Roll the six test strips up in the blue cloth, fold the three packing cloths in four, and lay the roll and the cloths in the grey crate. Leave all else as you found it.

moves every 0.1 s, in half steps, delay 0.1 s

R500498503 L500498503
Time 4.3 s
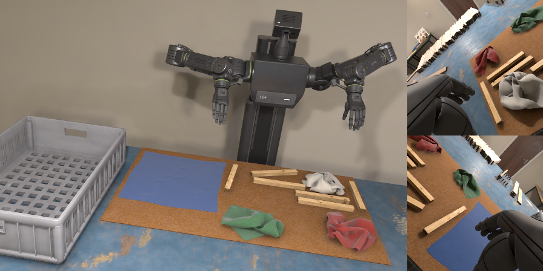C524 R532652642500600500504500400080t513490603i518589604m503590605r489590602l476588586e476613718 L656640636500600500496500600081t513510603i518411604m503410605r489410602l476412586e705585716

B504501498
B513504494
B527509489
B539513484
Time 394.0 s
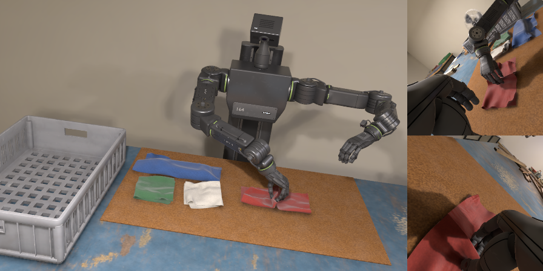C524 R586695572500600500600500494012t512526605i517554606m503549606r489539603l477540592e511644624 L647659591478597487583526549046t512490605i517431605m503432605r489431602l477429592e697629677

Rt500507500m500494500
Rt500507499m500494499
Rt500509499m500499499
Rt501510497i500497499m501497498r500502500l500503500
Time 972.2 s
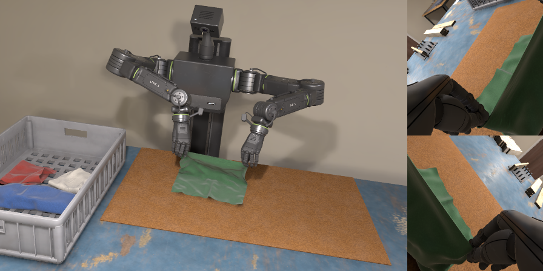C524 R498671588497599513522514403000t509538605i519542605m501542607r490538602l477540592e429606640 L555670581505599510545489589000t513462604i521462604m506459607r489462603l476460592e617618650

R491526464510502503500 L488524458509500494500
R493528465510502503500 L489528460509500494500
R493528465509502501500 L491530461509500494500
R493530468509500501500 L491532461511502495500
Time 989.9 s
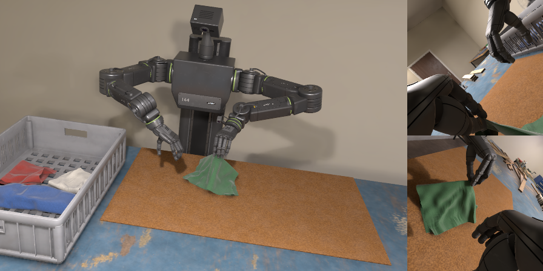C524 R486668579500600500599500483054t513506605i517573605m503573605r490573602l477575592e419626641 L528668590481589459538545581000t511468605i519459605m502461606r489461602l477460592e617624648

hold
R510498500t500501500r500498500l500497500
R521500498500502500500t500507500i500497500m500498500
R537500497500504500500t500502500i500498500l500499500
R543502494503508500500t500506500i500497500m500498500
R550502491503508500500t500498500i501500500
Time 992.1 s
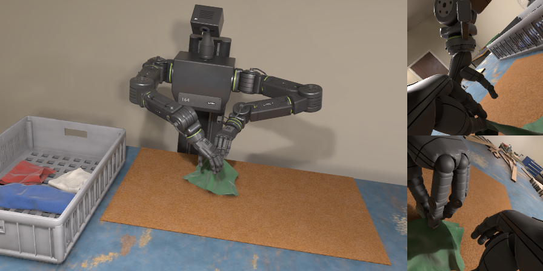C524 R523674575505599513593500464050t513508605i518571605m503571605r490571602l477573592e451629632 L528668590481589459538545581000t511468605i519459605m502461606r489461602l477460592e617623648

R506520512511500495500
hold
hold
R498500503501500498500
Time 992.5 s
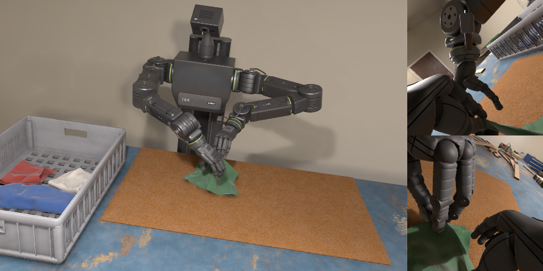C524 R525678576508598521593500463050t513508605i518571605m503571605r490571602l477573592e454633632 L528668590481589459538545581000t511468605i519459605m502461606r489461602l477460592e617623648

R498498503
hold
R498500503
R500506507501500498500
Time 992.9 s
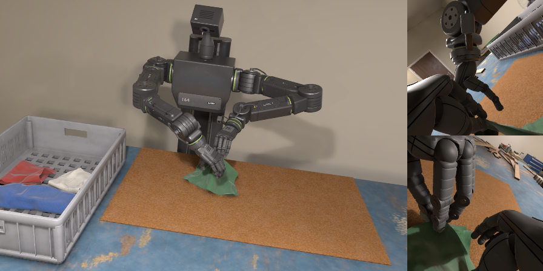C524 R526678576508597521593500463050t513508605i518571605m503571605r490571602l477573592e454633632 L528668590481589459538545581000t511468605i519459605m502461606r489461602l477460592e617623648

R500512510504500498500
R501516513507500497500
R501518516507500497500
R501518516507500497500
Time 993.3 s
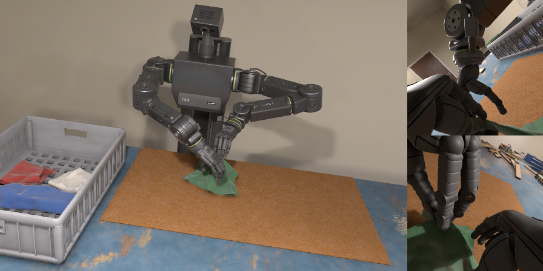C524 R526680578509597524593500463050t513508605i518571605m503571605r490571602l477573592e454634632 L528668590481589459538545581000t511468605i519459605m502461606r489461602l477460592e617623648

R501520516507500497500
R501518516507500497500e502506501
R501514513e503506500
R500508510504500498500e502500501
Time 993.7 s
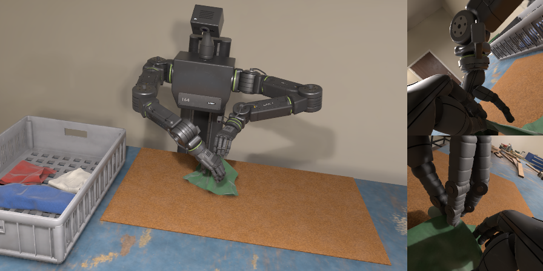C524 R527683580511595528593500463050t513508605i518571605m503571605r490571602l477573592e453637632 L528668590481589459538545581000t511468605i519459605m502461606r489461602l477460592e617623648

Re504504501
hold
hold
hold
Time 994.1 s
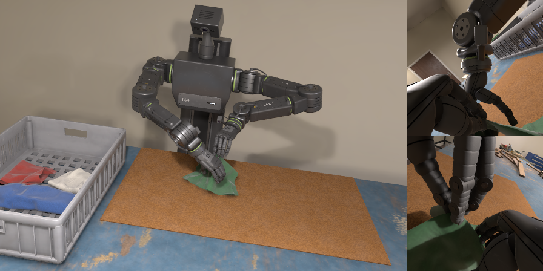C524 R527684581511595529593500463050t513508605i518571605m503571605r490571602l477573592e453637632 L528668590481589459538545581000t511468605i519459605m502461606r489461602l477460592e617623648

hold
hold
R496498502
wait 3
Rt500502500i500497500m500497500r500497500l500498500
Rt500505500i500495500m500495500r500495500l500496500
Rm500495500r500495500l500496500
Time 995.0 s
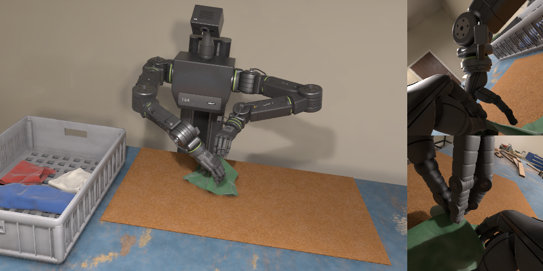C524 R527684581511595529593500463049t513508605i518570605m503570605r490571602l477573592e453637632 L528668590481589459538545581000t511468605i519459605m502461606r489461602l477460592e617623648

Rt500504500i500495500m500495500r500495500l500496500
Rt500504500i500495500m500495500r500495500l500496500
Rt500504500i500495500m500495500r500495500l500496500
Rt500504500i500495500m500495500r500495500l500496500
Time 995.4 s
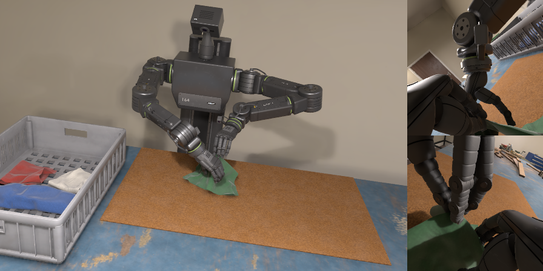C524 R527684581511595529593500463038t513513605i518564605m503564605r490564602l477567592e453637632 L528668590481589459538545581000t511468605i519459605m502461606r489461602l477460592e617623648

Rt500504500i500495500m500495500r500495500l500496500
Rt500505500i500495500m500495500r500495500l500496500
Rt500505500i500494500m500495500r500495500l500496500
Rt500505500i500494500m500495500r500495500l500495500
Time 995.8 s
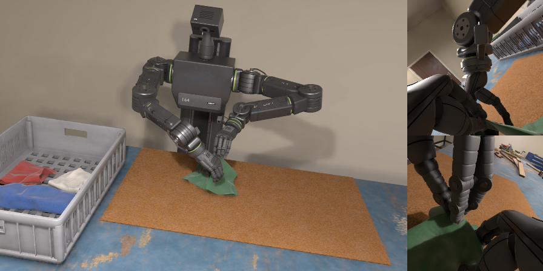C524 R527684581511595529593500463026t513518605i518558605m503558605r490558602l477562592e453637632 L528668590481589459538545581000t511468605i519459605m502461606r489461602l477460592e617623648

Rt500505500i500494500m500495500r500495500l500495500
Rt500505500i500494500m500495500r500495500l500495500
Rt499505500i500494500m500495500r500495500l501494500
Rt499505500i500494500m500494500r500495500l501494500
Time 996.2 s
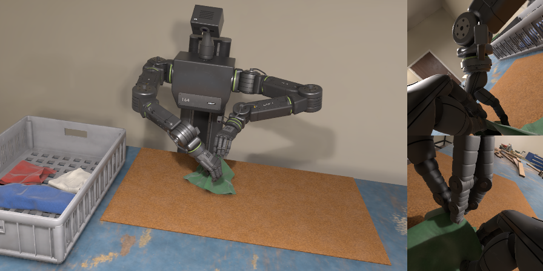C524 R527684581511595529593500463014t513524605i518550606m503551606r490552602l476556592e453637632 L528668590481589459538545581000t511468605i519459605m502461606r489461602l477460592e617623648

Rt500506500i500494500m500494500r500495500l500494500
Rt500506500i500493499m500494500r500495500l500494500
Rt500506499i500493498m500494499r500495500l500494500
Rt500507499m500493499r500495500l500494500
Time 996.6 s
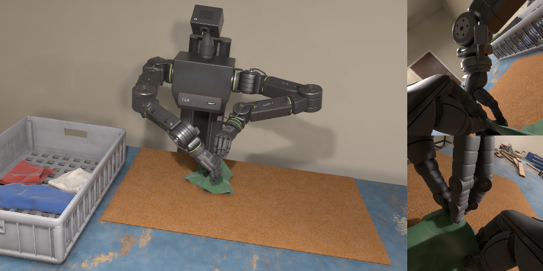C524 R527684581511595529593500463002t513530605i518544606m503545606r490546602l477549592e453637632 L528668590481589459538545581000t511468605i519459605m502461606r489461602l477460592e617623648

Rt500505499i499497499m500498499r500494500l500493500
Rt501511497i498494498m500497498
Rt501516495i498491497m501495497
hold
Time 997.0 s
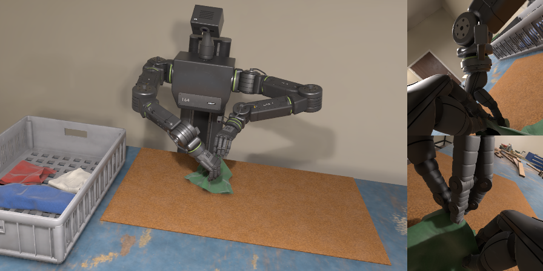C524 R527684581511595529593500463001t512529606i518543606m503544607r490539603l476541592e453637632 L528668590481589459538545581000t511468605i519459605m502460606r489461602l477460592e617623648

R498498503
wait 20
Rt502521492i499488495m500492496
Rt503526488i498485493m500491495
Rt503527488m501490495
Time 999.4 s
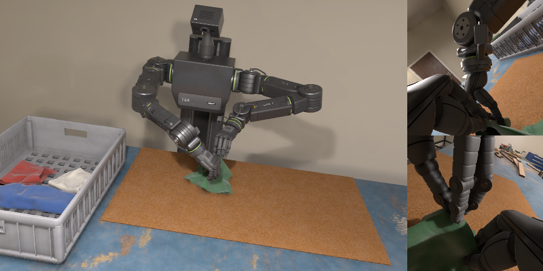C524 R527684581511595529593500463001t513530606i521542606m503545607r490538603l477540592e453637632 L528668590481589459538545580000t511468605i519459605m502461606r489461602l477460592e617623648

hold
Rm501490495
Ri497485493
hold
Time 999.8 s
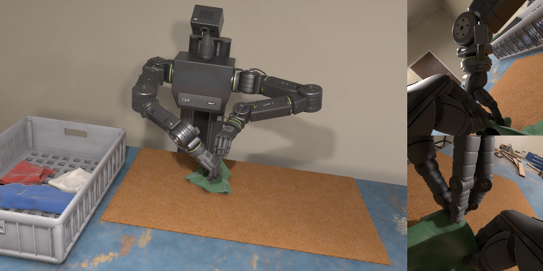C524 R527684581511595529593500463000t513531605i519542606m503544607r490538602l477540592e453637632 L528668590481589459538545581000t511468605i519459605m502460606r489461602l477460592e617623648

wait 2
L499498504t503481492i498509496m502504497r500499501l500498500
L500498507t502493497i499499500m501496499r500492501l498492501
L501500508t501507499i500487501m500486500r499486501l499484501
L501500508t501512500i500485501m500484500r500486500l500484500
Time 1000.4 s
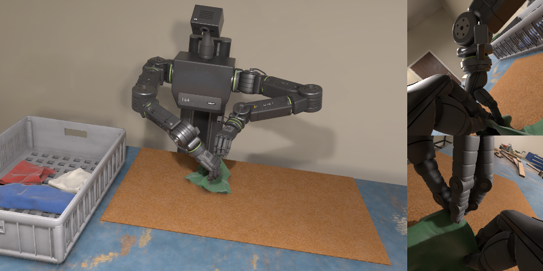C524 R527684581511595529593500463000t513531605i518542606m502544606r490538602l477540592e453637632 L529668590481589459538545581000t512467605i518458606m503458606r489459602l476458592e617623649

L501500508t501514500i499483500m501487499r501491499l501489499
L501500508t500508500i499493499m501493499r501492499l501494499
L501500508l501497500
Ll501498500
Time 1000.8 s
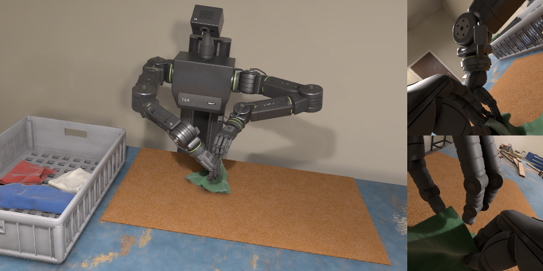C524 R527684581511595529593500463000t513531605i518542606m502543606r490538602l477540592e453637632 L529668592481589459538545580025t513479604i518441606m503443605r490445602l476442592e618623649

L500500507
L500500507
L500498507t500499500
hold
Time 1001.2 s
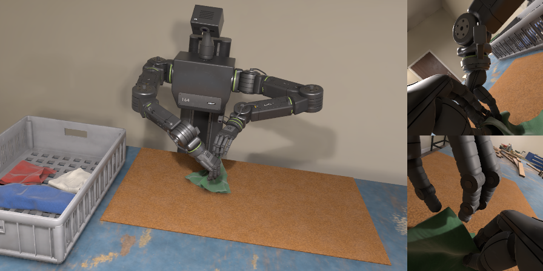C524 R527684581511595529593500463000t513531605i518542606m502543606r490538602l477540592e453637632 L529668592481589459538545580026t512480604i517442605m503442605r490441602l477440592e618624650

hold
hold
L501488508t500504500i500497500m500497500r500497500l500497500
L504478512t500508500i500493500m500493500r500493500l500492500
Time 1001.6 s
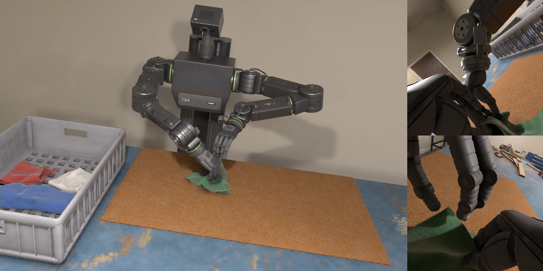C524 R527684581511595529593500463000t513531605i518542606m502543606r490538602l477540592e453637632 L530668593481589459538545581025t513479604i517442605m503442605r490441602l477440592e618624650

L509460521i500493500l500493500
L514448525
L527442524503500500500
L538442519504500498500
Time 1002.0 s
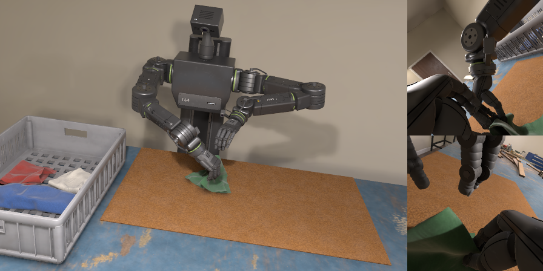C524 R527684581511595529593500463000t513531605i518542606m502543606r490538602l477540592e453637632 L532662596481589459538545580039t512487604i517435605m503435605r490435602l477433592e621622653

L548448515507500497500e534478556
L556454510508500496500
L561460507511502495500
L565466505511500495500
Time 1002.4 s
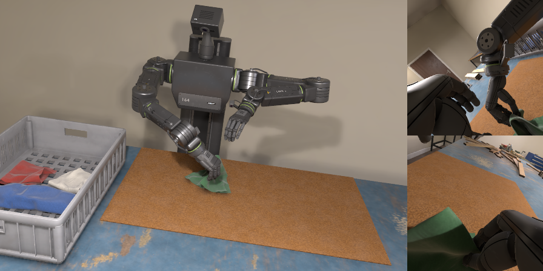C524 R527684581511595529593500463000t513531605i518542606m502543606r490538602l477540592e453637632 L540653598482591462539542582040t512487604i517434605m503435605r490434602l477432592e626618662

L567470503511500495500
L569476500508500496500
L570480498508500496500
L571484496508500496500
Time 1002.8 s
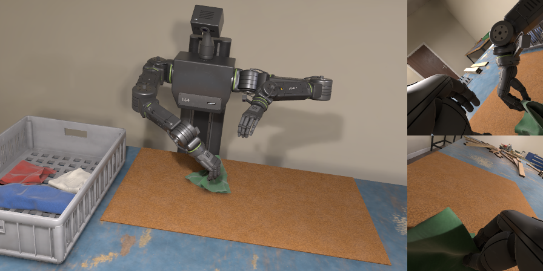C524 R527684581511595529593500463000t513531605i518542606m502543606r490538602l477540592e453637632 L552648598484593468540536584040t512487604i517434605m503435605r490434602l477432592e631619672

L571484496508500496500
L571486496508500496500
L569486495508500496500
L564488496506500495500
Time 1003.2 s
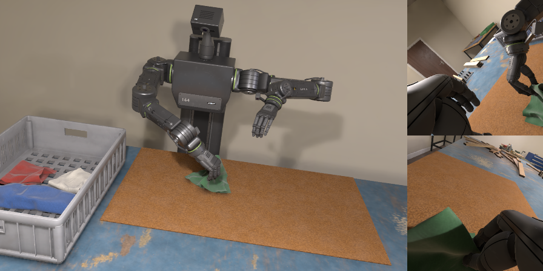C524 R527684581511595529593500463000t513531605i518542606m502543606r490538602l477540592e453637632 L565646597486595472541531586040t512487604i517434605m503435605r490434602l477432592e634623680

L554488497505500496500
L546490498505500496500
L533492499
L524494500
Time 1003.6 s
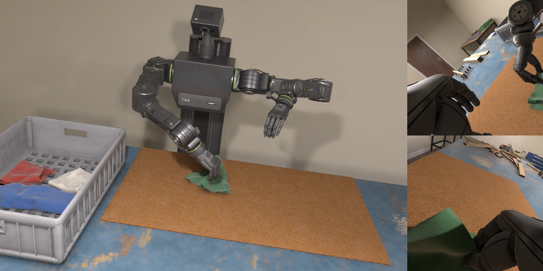C524 R527684581511595529593500463000t513531605i518542606m502543606r490538602l477540592e453637632 L575645596488596476542527587040t512487604i517434605m503435605r490434602l477432592e635625684

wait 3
L499498502
hold
R498496503499500502500
R499490504493500503500
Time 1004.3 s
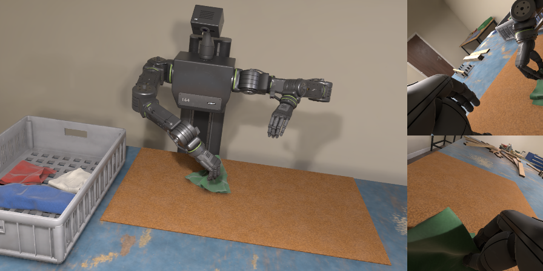C524 R527684581511595529593500463000t513531605i518542606m502543606r490538602l477540592e453637632 L577644596488596476542526587040t512487604i517434605m503435605r490434602l477432592e636626685

R499480504487500505500
R499474504481500506500
R500470507480500508500
R500468507480500508500
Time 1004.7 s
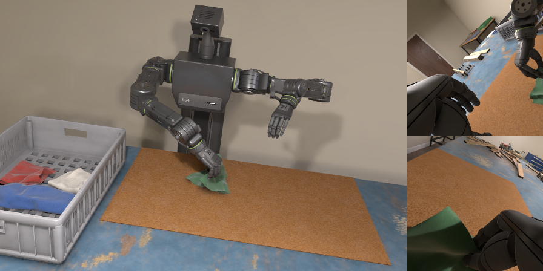C524 R527682581509597523593500463000t513531605i518542606m502543606r490538602l477540592e451634632 L577644596488596476542526587040t512487604i517434605m503435605r490434602l477432592e636626685

R500468507480500508500
R501468506480500508500
R499468504480500508500
R499466504478500507500
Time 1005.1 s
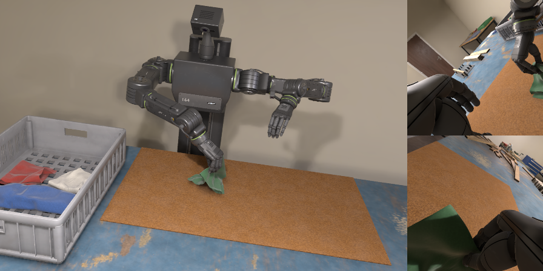C524 R527677581504599511593500463000t513531605i518542606m502543606r490538602l477540592e447629632 L577644596488596476542526587040t512487604i517434605m503435605r490434602l477432592e636626685

R498464506478500507500
R498464506480500508500
R497466505480500508500
R498466503480500508500e499458504
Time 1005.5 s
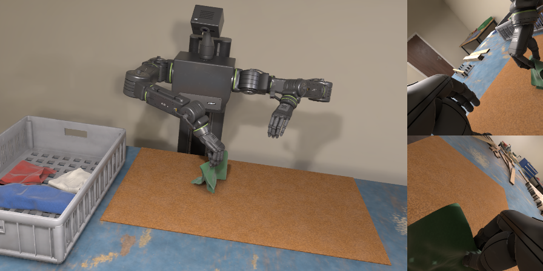C524 R527671581500600498593500463000t513531605i518542606m502543606r490538602l477540592e445622633 L577644596488596476542526587040t512487604i517434605m503435605r490434602l477432592e636626685

R499466502480500508500
R499464502483500507500
R498464503483500507500
R496464502483500507500
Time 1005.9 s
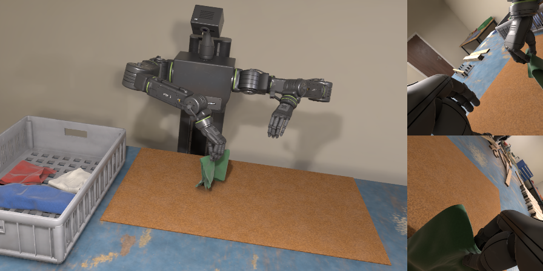C524 R527666581495599487593500463000t513531605i518542606m502543606r490538602l477540592e444615634 L577644596488596476542526587040t512487604i517434605m503435605r490434602l477432592e636626685

R496464502483500507500
R497466500484500506500
R497466500487502505500
R496466502487502505500
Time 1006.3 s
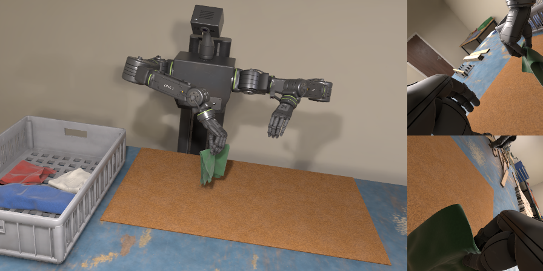C524 R526660580491597477593500463000t513531605i519542606m502543606r490538602l477540592e444610635 L577644596488596476542526587040t512487604i517434605m503435605r490434602l477432592e636626685

R494464501487504505500
R494464501489504505500
R494464501489504505500
R494466501490504503500e506472509
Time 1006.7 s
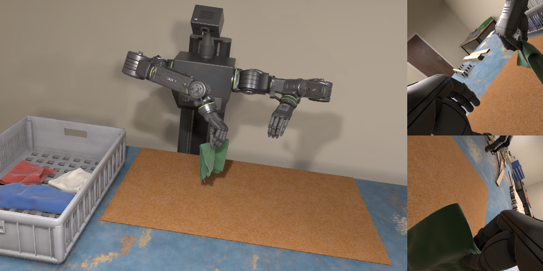C524 R525654580487594470592500461000t513531605i519543606m502543606r490538602l477540592e444605637 L577644596488596476542526587040t512487604i517434605m503435605r490434602l477432592e636626685

R494466501489504505500
R494470501490504503500
R494476501493502503500
R496484502
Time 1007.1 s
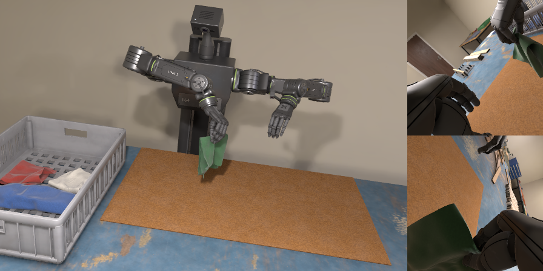C524 R525648579484592465591500459000t513531605i519543606m502543606r490538602l477540592e444600638 L577644596488596476542526587040t512487604i517434605m503435605r490434602l477432592e636626685

R496492502497500500500
hold
hold
hold
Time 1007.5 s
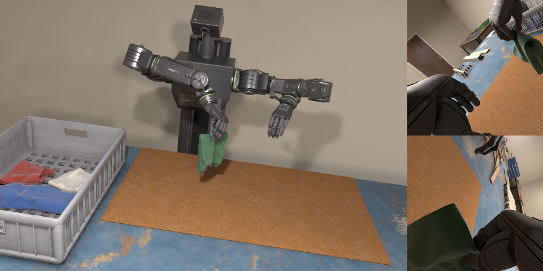C524 R524646579483591463591500459000t513531605i519543606m502543606r490538602l477540592e444599639 L577644596488596476542526587040t512487604i517434605m503435605r490434602l477432592e636626685

hold
hold
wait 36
R490490503500504500500
R479480502500506500500
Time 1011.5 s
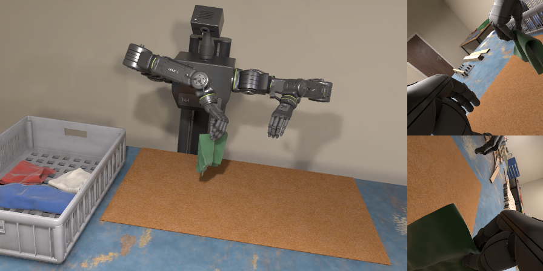C524 R524646579483591463591500459000t513531605i519543606m502543606r490538602l477540592e444599639 L577644596488596476542526587040t512487604i517434605m503435605r490434602l477432592e636626685

R463464501500512500500
R450452501500516500500
R437442502500520500500
R432436503500522500500
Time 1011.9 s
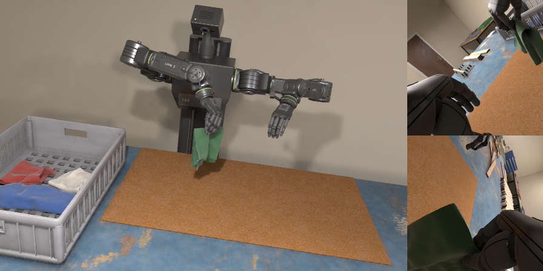C524 R518641579481591464588500452000t513531605i519543606m502543606r490538602l477540592e441597641 L577644596488596476542526587040t512487604i517434605m503435605r490434602l477432592e636626685

R427436502500524500500e463466528
R424440503500524500500e464466531
R419446504500524500500e461470531
R415454506500524500500e456478530
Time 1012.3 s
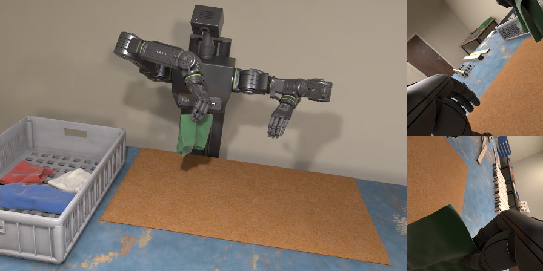C524 R506630579476591467580499441000t512532605i519543606m502543606r490538602l477540592e434591645 L577644596488596476542526587040t512487604i517434605m503435605r490434602l477432592e636626685

R412462506498526499500e454484531
R409470507498526499500e451488531
R408474509498526499500e450490533
R405476509498526499500e451492534
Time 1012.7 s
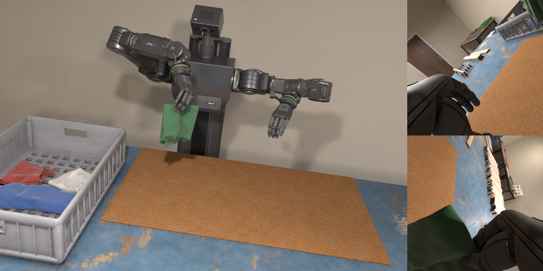C524 R491624580472591470571498429000t512532605i519543606m502543606r490538602l477540592e425588651 L577644596488596476542526587040t512487604i517434605m503435605r490434602l477432592e636626685

R405478509498526499500
R405480509498524499500
R405482509500522500500
R405486509500522500500
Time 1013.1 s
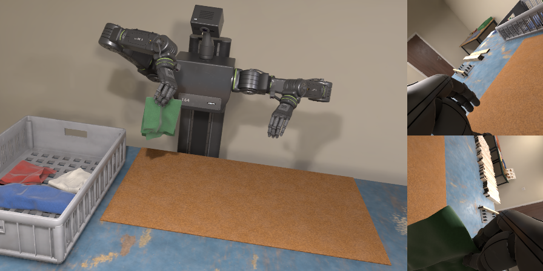C524 R475620581469591474559497420000t512532605i519543606m502543606r490538602l477540592e417587658 L577644596488596476542526587040t512487604i517434605m503435605r490434602l477432592e636626685

R404488511500520500500e455506536
R403492512498518499500e453508538
R405494513497516500500e453512538
R403496512499514502500e455516536
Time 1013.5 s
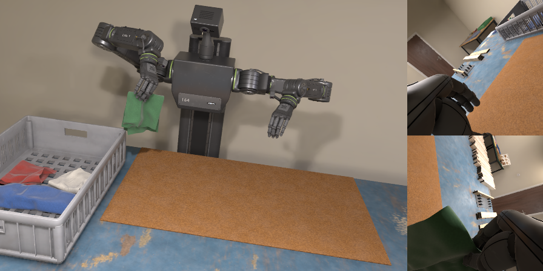C524 R458619583467591477550496413000t512532605i519543606m502543606r490538602l477540592e408588664 L577644596488596476542526587040t512487604i517434605m503435605r490434602l477432592e636626685

R405498513500514500500e457518536
R405498513500514500500
R405500513500514500500
R405498513499514502500
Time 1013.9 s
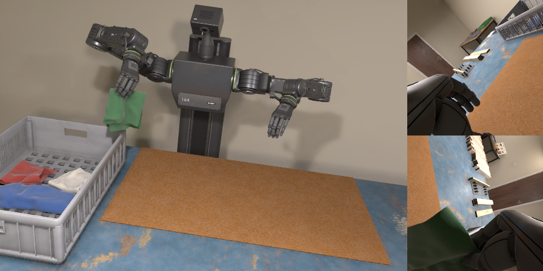C524 R442618585465591479542496409000t512532605i519543606m502543606r490538602l477540592e400591671 L577644596488596476542526587040t512487604i517434605m503435605r490434602l477432592e636626685

R405498513500514500500
R405498513500514500500
R405498513500512500500e470522535
R405498513499512502500e473520535
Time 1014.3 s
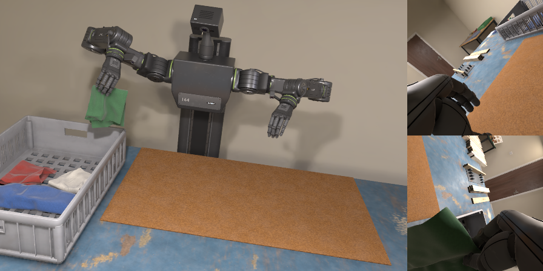C524 R425618587464591482535495406000t512532605i519543606m502543606r490538602l477540592e394596677 L577644596488596476542526587040t512487604i517434605m503435605r490434602l477432592e636626685

R406500515499512502500e476520534
R405500516500514500500e478522531
R405502516500512500500e479524529
R405502516500512500500e480524528
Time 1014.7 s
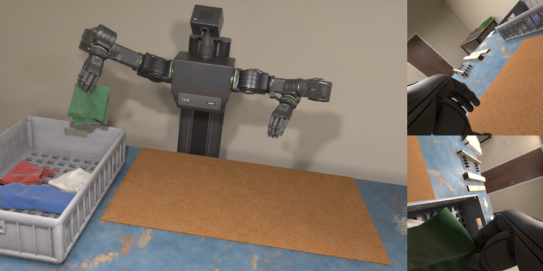C524 R409618589462591484528495404000t512532605i519543606m502543606r490538602l477540592e389600683 L577644596488596476542526587040t512487604i517434605m503435605r490434602l477432592e636626685

R406504519499510502500e480524528
R407504520499510502500
R407504520499508502500
R407506520500508500500
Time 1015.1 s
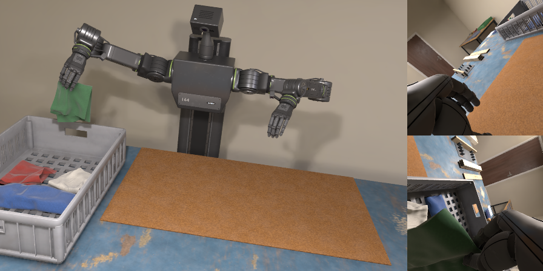C524 R393619592461591486522495403000t512532605i519543606m502543606r490538602l477540592e385604688 L577644596489596476542526587040t512487604i517434605m503435605r490434602l477432592e636626685

R409514521500506500500
R413524522502506501500
R426542521502506501500
R441560517503506502500
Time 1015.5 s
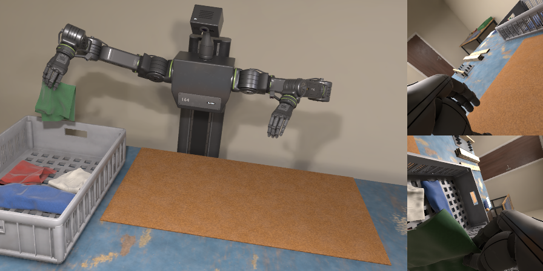C524 R377622596461591488519495402000t512532605i519543606m502543606r490538602l477540592e383609692 L577644596489596476542526587040t512487604i517434605m503435605r490434602l477432592e636626685

R462576515504504501500
R480582511504502501500
R493582510504500501500
R498574506
